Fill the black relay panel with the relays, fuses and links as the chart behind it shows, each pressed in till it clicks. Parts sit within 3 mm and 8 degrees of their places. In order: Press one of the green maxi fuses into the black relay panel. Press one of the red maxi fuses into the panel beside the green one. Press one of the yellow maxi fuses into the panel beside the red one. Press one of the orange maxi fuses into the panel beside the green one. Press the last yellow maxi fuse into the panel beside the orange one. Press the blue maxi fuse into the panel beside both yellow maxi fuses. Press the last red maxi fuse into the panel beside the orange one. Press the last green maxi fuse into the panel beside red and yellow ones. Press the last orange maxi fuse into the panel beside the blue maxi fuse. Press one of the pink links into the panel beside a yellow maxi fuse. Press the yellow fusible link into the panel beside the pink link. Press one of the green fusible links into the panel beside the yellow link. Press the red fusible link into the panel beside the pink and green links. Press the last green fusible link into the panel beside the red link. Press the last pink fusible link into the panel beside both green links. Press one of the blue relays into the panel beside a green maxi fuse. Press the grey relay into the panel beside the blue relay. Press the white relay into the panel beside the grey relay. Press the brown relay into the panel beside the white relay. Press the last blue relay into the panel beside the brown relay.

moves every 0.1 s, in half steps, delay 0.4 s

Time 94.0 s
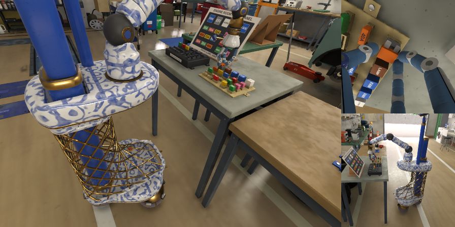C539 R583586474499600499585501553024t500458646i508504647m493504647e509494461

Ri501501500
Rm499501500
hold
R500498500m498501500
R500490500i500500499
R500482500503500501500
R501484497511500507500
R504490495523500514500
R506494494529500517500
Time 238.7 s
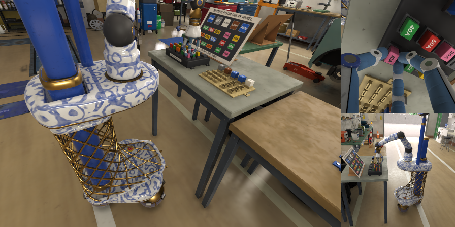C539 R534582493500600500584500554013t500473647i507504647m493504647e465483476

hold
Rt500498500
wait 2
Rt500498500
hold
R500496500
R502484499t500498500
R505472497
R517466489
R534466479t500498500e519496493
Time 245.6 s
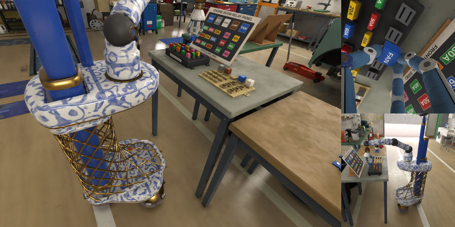C539 R542569539500600499585500553015t500465646i505502646m495502646e481504487

R500514500
hold
hold
R500506500
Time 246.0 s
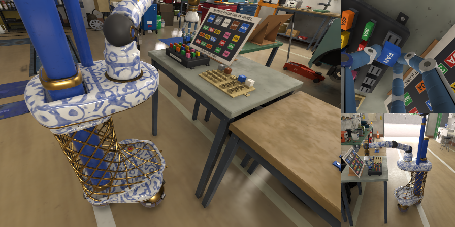C539 R536574549500600499585500553015t500465646i505502646m495502646e481511490

R498512501
R498516501
R498516501
R500518500
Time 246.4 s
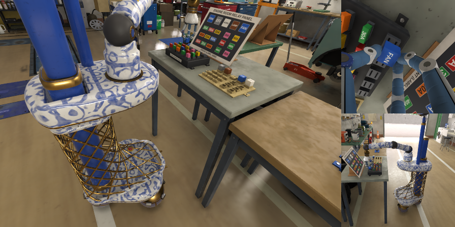C539 R536576549500600500585500553015t500465646i505502646m495502646e481511490

R500520500
R500524500
R500526500
R500524500
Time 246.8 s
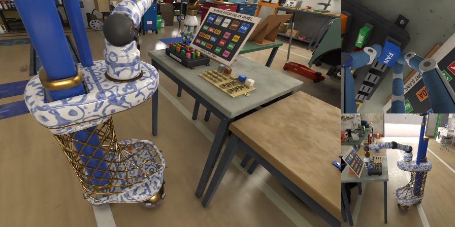C539 R536579549500600500585500553015t500465646i505502646m495502646e480512490

hold
R500508500
R500500500
R500500500
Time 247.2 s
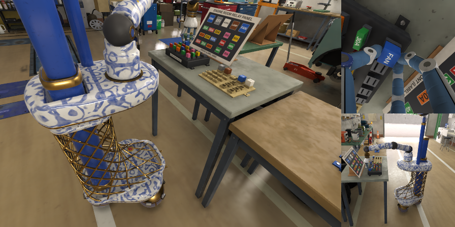C539 R536581549500600500584500554015t500465646i505503646m495503646e480513491

R500500500
hold
hold
R501498502t500523492i473485478m527484477
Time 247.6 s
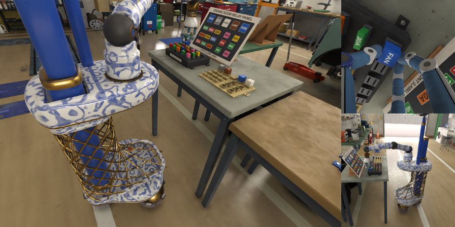C539 R536581549500600500584500554015t500465646i505503646m495503646e480512491

R502496503t500517495i480488485m521488485
Rt500512497i485492490m516491490
R501496502t500510497i488494492m513493492
Rt500508498i491495495m511495494
Rt500507499i492496496m509496495
Rt500498500i501501500m499501500
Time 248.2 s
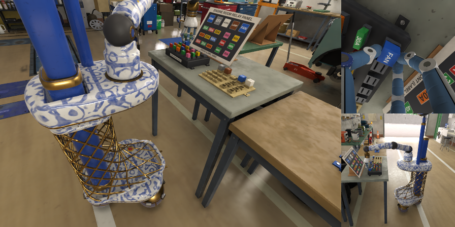C539 R536581549500600500584500554016t500464646i505502646m494502647e480513490

hold
Ri501501500
Rt500498500i501501500m499501500
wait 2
Ri501501500m499501500
hold
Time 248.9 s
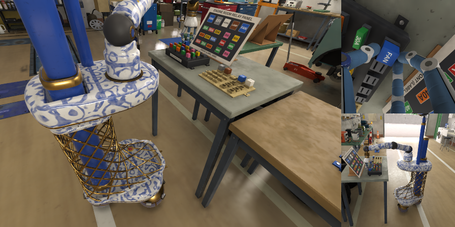C539 R536581549500600500584500553022t500460647i507504647m492504647e480512490

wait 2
R502486499
R504472495
R514466477
R525472456e495474492
R536480437
R547492424
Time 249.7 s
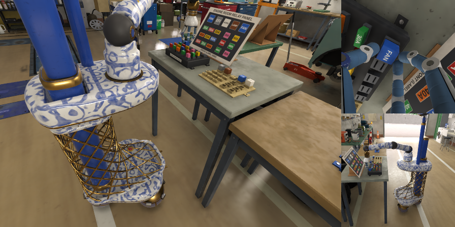C539 R536579549500600500585500553025t500459647i509505647m491505647e481512490

R553496415
R554498412
R554500409e517480482
R554500409497500499500e521486484
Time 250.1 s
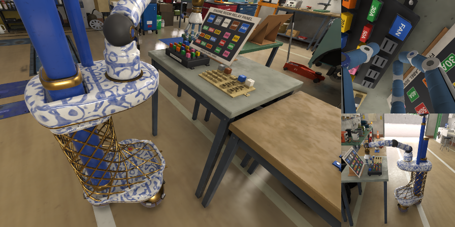C539 R541574541500600500584500553025t500459647i509505647m491505647e480506488

R555500411e528486480
R554500409e533488477
R554500409e535492476
R555498411e536494475
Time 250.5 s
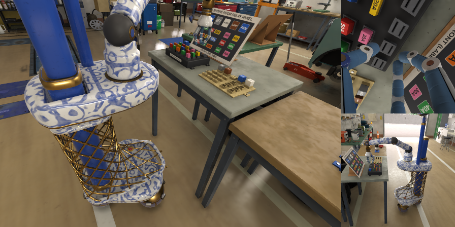C539 R555573519500600500585500553025t500459647i509505647m491505647e483500483

R557500410e540496473
R554502412e542500473
R550512417
R546524426
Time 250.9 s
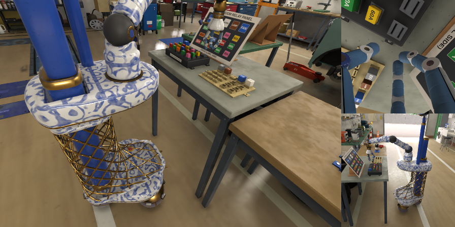C539 R566573502500600500585500553025t500459647i509505647m491505647e490497478

R534538445
R521546466
R509544485
R502540496
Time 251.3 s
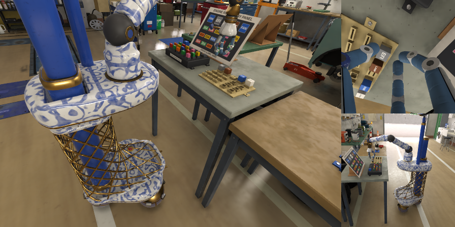C539 R578575483500600500585500553025t500459647i509505647m491505647e499497472

R498530501
R500522500
R500512500
hold
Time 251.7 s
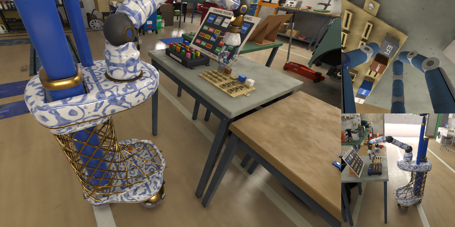C539 R583585475500600499585501553025t500459647i509505647m491505647e505501470

hold
hold
Rt500503500i497498500m504498500
R499500498t500505500i495497500m505497500
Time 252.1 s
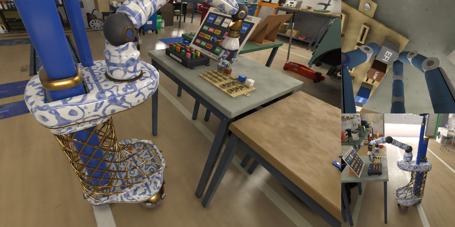C539 R583589475500600499585500553025t500459647i509505647m491505647e506503471

Rt500505500m505497499
R497500499t500501500i498499499m503499499
Rt500511497i486492490m515492490
Rt500523492i474485478m527485477
Rt500531488i467481468m534481467
R499498498i468482469
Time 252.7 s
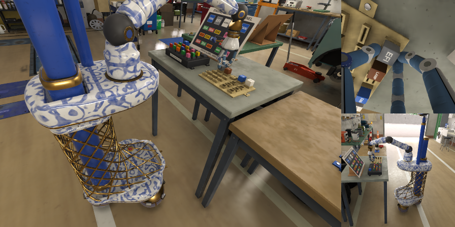C539 R583589475500600499585500553020t500461647i507504648m493504648e506502471

R499488498t500529488i467482469e495500503
R500476500
R501460502
R499446503
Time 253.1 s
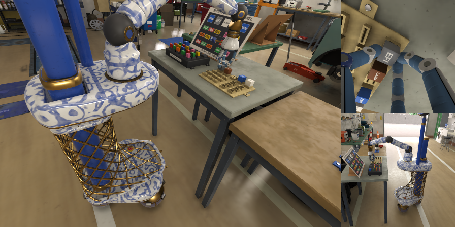C539 R583589475500600499585500553016t500464646i505502646m495502646e506502471

R491434515
R478430533
R464444556e463480516
R453468576e458492527
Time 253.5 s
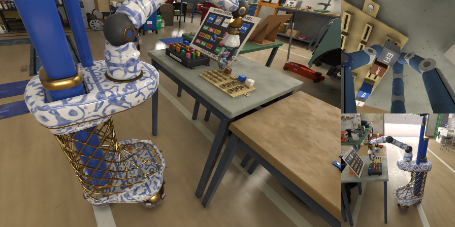C539 R583584475500600499585500553015t500465646i505502646m495503646e505501471

R450488586e459498528
R448496587e460504527
R445498589
R445500589
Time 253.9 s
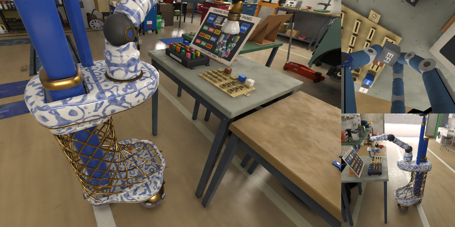C539 R578570482500600499585500553015t500465646i505502646m495503646e499495471

R445500586
R447500585
R446500588e475520525
R446500588e480524524
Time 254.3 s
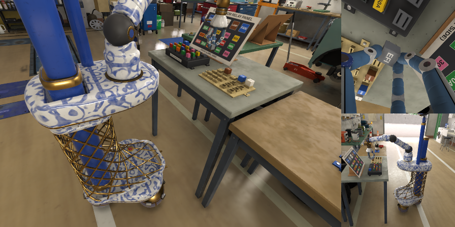C539 R566569501500600499585500553015t500465646i505502646m495503646e490495477

R450504583501500502500e485526521
R456508573e491528520
R463518558
R474526542
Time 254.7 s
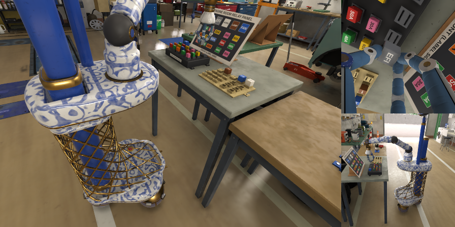C539 R556569517500600499585500553015t500465646i505502646m495503646e483498482

R487528520
R496526505
R500516500
hold
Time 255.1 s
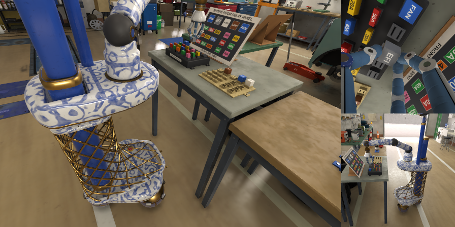C539 R544571536500600499585501553015t500465646i505502646m495503646e481504487

hold
hold
R499504498
R497510499
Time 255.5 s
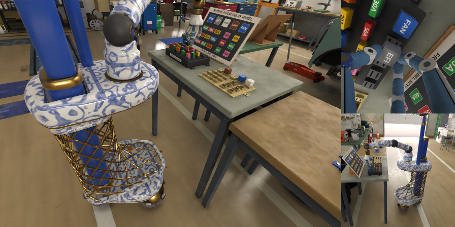C539 R542576539499600499585501553015t500465646i505502646m495503646e480507488

R498512501
R500514500502500499500
R502518499
R499520498
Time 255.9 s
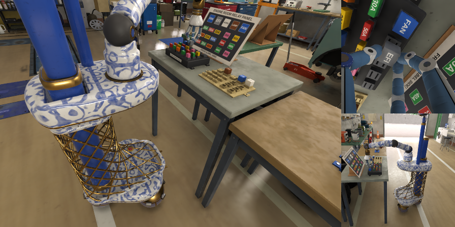C539 R542577539499600499585501553015t500465646i505502646m495503646e480507488

R500524500
R500528500
hold
hold
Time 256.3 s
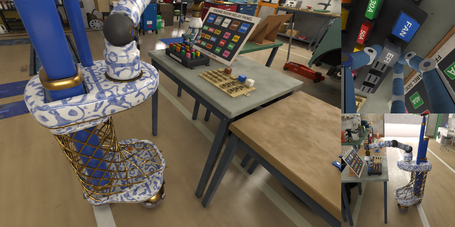C539 R542580539500600500585500553015t500465646i505503646m495503646e479507489

R500508500
R500500500
R500500500
hold
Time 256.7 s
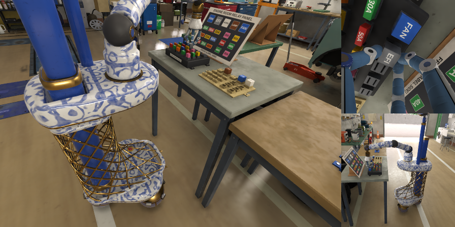C539 R542581539500600500585500553015t500465645i505503646m495503646e480508489

hold
R500498500t500522492i473484477m528484476
R503496501t500516495i479488484m521487484
Rt500511497i484491489m516490489
Rt500509498i487493492m513493492
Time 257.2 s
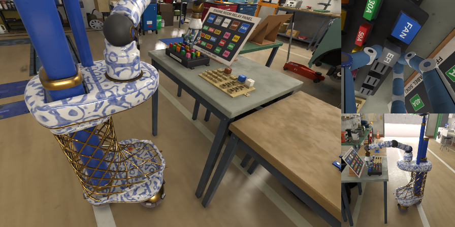C539 R542581539500600500585500553015t500465645i505503646m495503646e480507489

Rt500507499i490495495m511494494
Rt500506499i492496495m509495495
R500498500t500498500i501501500m499501500
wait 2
Rt500498500i501501500m499501500
hold
Rt500499500m499501500
